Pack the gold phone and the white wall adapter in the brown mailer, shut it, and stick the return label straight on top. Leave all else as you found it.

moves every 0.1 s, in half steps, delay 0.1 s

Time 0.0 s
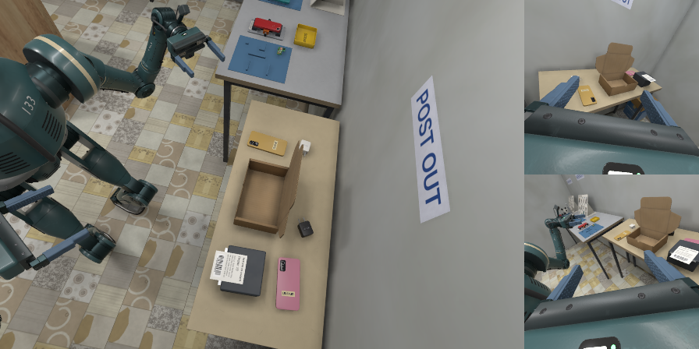C563 R422640293564530570573506432110e361692240 L479654416569514429429497430110e407713445

hold
R500496500 L500496500
R500482500e500482500 L500482500e500482500
R500466500e499466501 L500466500e499466499
R500454500e500456500 L500454500e500456500
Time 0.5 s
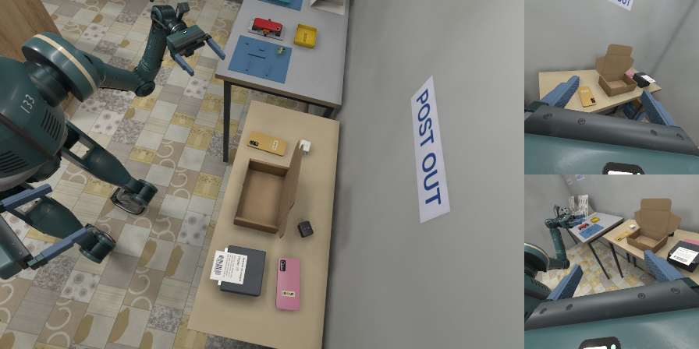C563 R422637293564530571573506432110e361690240 L479651416569514429429497430110e408712446

R500448500e506450497 L500448500e506452505
R500452500e506452497 L500450500e506454505
R500460500e500460500 L500460500e500460500
R500462500e497462500 L500462500e499462499
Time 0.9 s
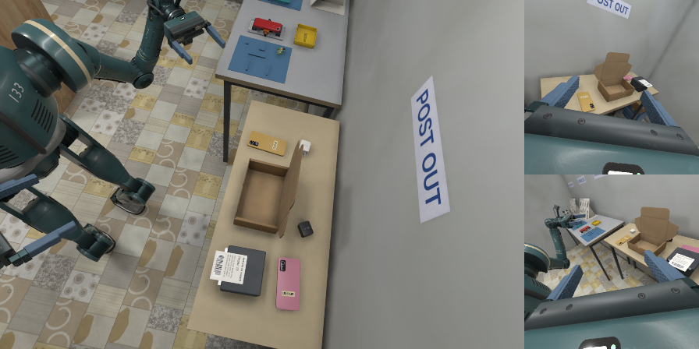C563 R422626293564531570573506432110e362680240 L479641416569514429429497430110e409701446

R500460500e500460500 L500460500e499460499
R500464500e497462500 L500462500e497462497
R500474500e492474503 L500476500e491470492
hold
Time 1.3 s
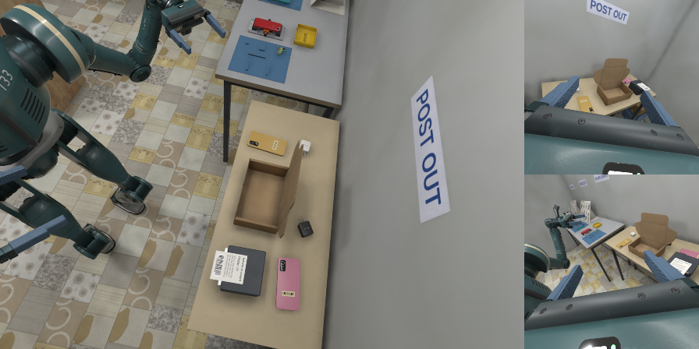C563 R422618293564531570573506432110e362671240 L479632416569514429429497430110e408693446

hold
L500500500
hold
hold
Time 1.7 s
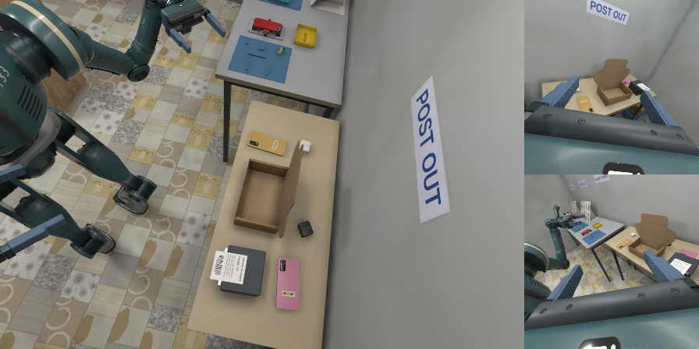C563 R422617293564530570573506431110e361670240 L479632416569514429429497430110e407691445

B501500501
B507502504
B517506510
B529511518
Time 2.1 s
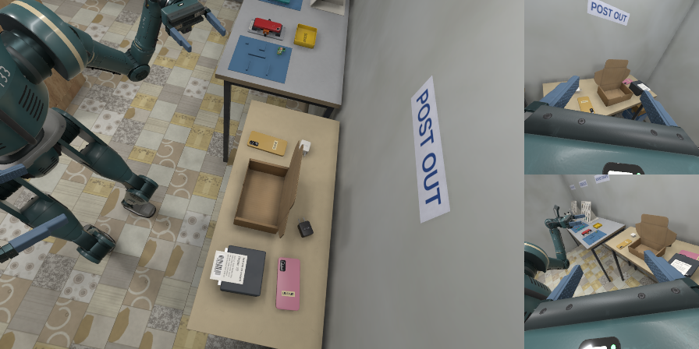C563 R424617294564530571573505432110e363670240 L480632416570514430429498429110e408691445

B540515524
B548518529
B554520533
B558521536
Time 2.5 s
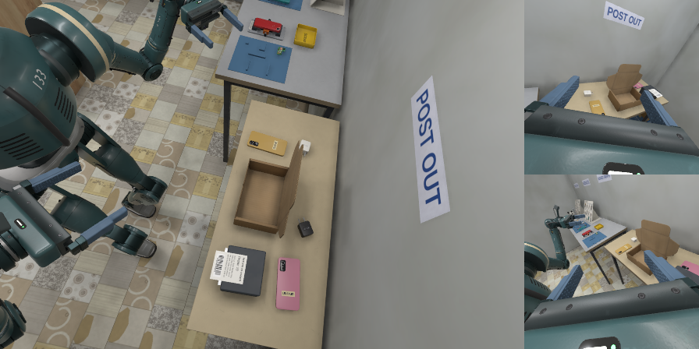C563 R448617298558530576578506438110e388670239 L494632424575514435435498424110e419691447

B559522536
B558522535
B554521534
B549518531
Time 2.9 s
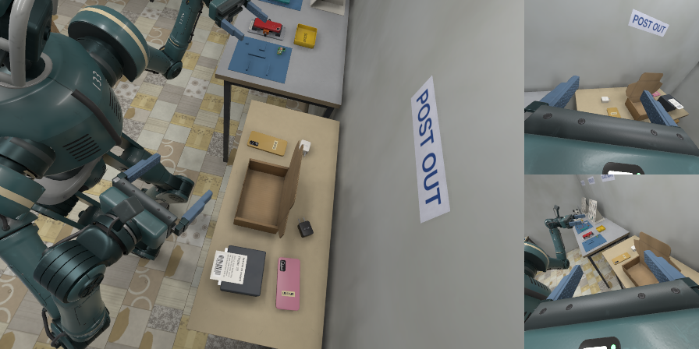C563 R482617307549530582585506447110e428670242 L514632438582514444444497417110e436691452

B541515526
B532512520
B522508513
B511503506
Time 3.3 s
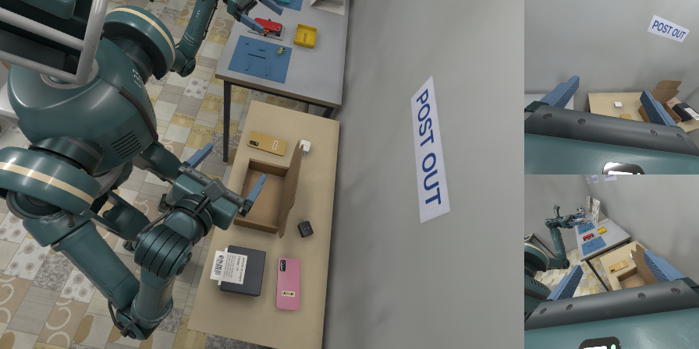C563 R503617315543531585588506454110e457670247 L525632448585514450450497413110e448691457

hold
hold
hold
hold
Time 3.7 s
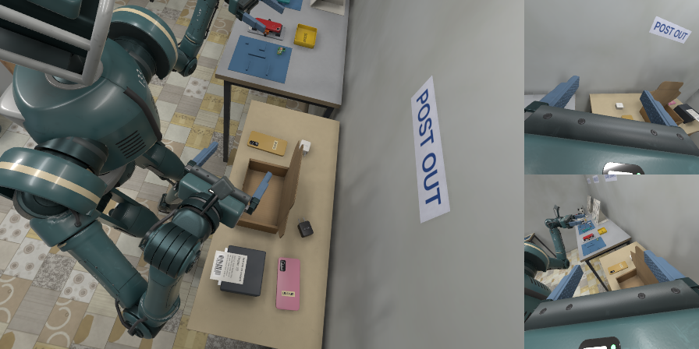C563 R504617315542530585589506454110e461670247 L526632448586514451450498413110e449691457

hold
hold
L512522490503498508478
L526546481508496515500
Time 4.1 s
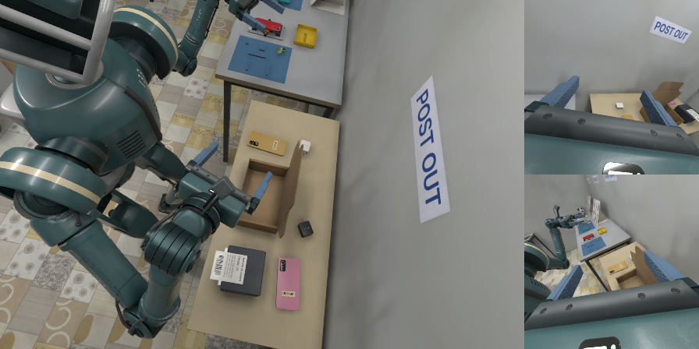C563 R505617315542530585589506454110e461670247 L526633448586515451451497413110e449691457

L539564468511496524500
L543578458512494528500
L542584449514492532500
L539582444514492532500
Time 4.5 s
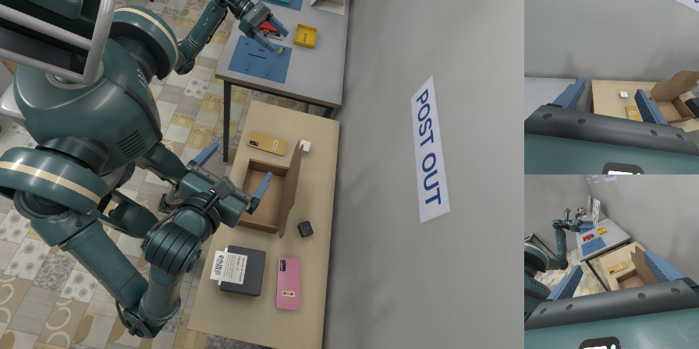C563 R505617315542530585589506454110e461670247 L535648440583535456455496411088e447690459

L534582438514494532500
L526580434514494532500
L518574429514492532500e539474517
L509572423515492534500e553474511
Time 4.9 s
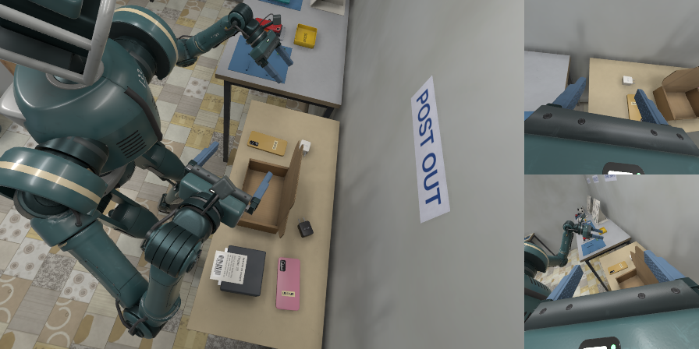C563 R505617315542530585589506454110e461670247 L542666426573559466461495408088e450686463

L499572422515494534500
L491570422514494532500
L485568423514494532500
L478568421514494532500
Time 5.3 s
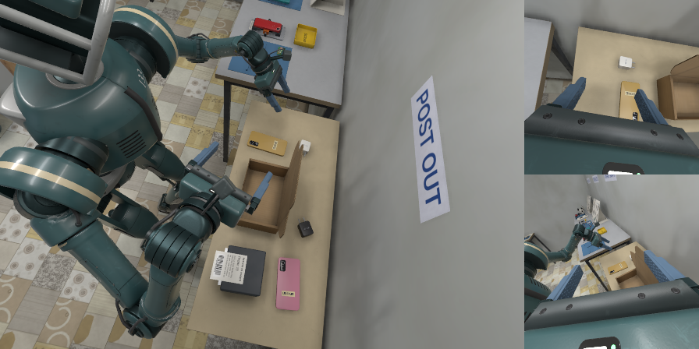C563 R505617315542530585589506454110e461670247 L542681409558579478468497405088e462681464

L471568423514494532500e562502460
L465564429512494531500e559488470
L470552447509496525500e546486480
L475538463508498518500e532490484
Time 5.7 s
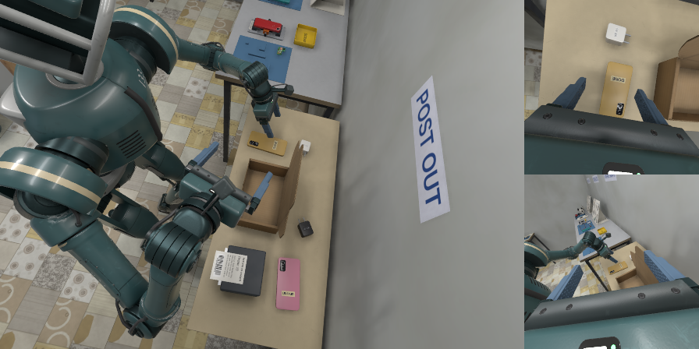C563 R505617315542530585589506454110e461670247 L536695393539591489473500404088e476680456

L485520481e517494491
L496506493500500503500
hold
hold
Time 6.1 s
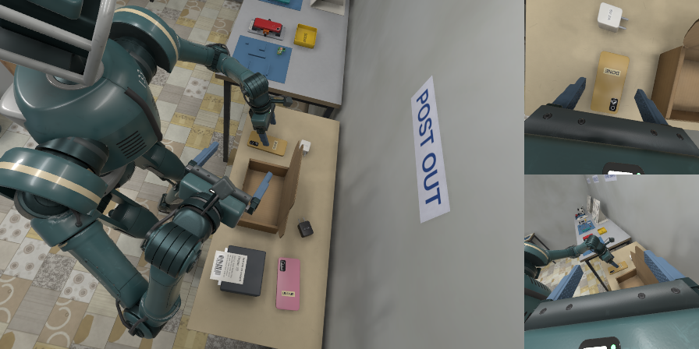C563 R505617315542530585589506454110e461670247 L533699390533594492474501403088e481679453

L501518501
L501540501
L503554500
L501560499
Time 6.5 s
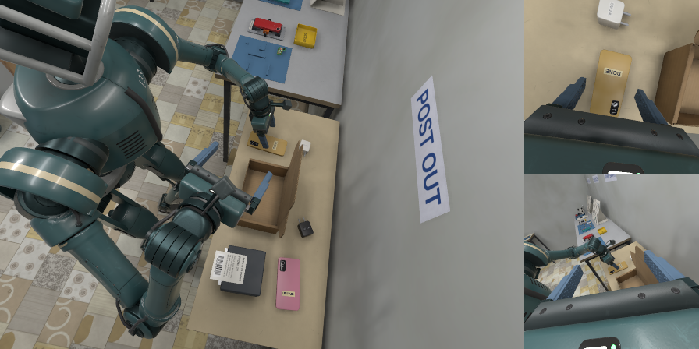C563 R505617315542530585589506454110e461670247 L534705390533594491474500403088e479680454

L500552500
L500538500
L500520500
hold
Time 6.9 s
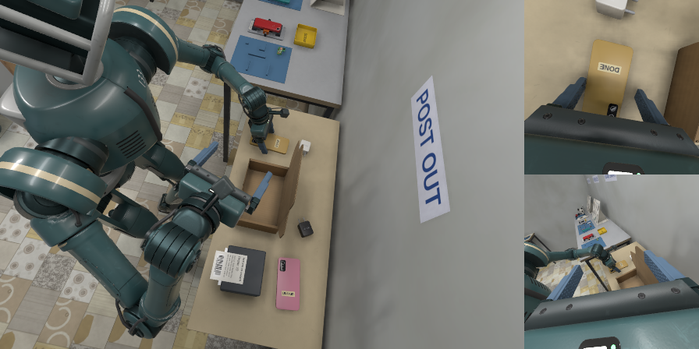C563 R504617315542530585589506454110e461670247 L534713390535593492474501403088e475682455

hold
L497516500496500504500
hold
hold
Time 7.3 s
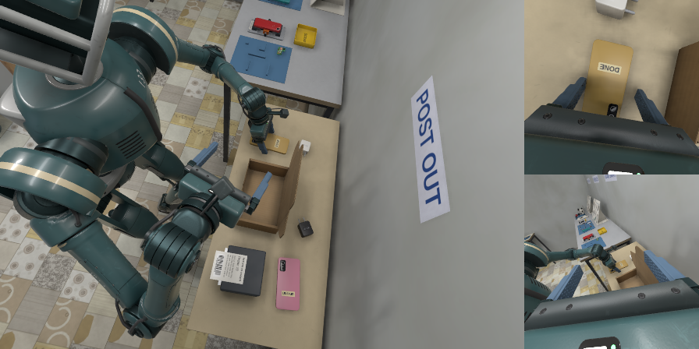C563 R504617315542530585589506454110e461670247 L534713390535593493474502403088e475682455

hold
hold
L499496501
L500482506
